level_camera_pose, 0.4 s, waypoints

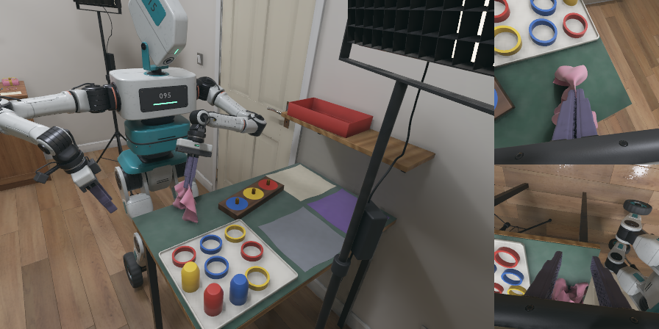R -400 576 733, 30 93 22, -60 0 80, 50. L -178 590 888, -10 85 -51, -89 -31 -34, 2. Base. Camera 723, 4 48 88, 100 -8 0
R400644433530593522440500580050 L456648472490585449411469466002 B500500500

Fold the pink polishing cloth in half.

L454651467490585449411469466001
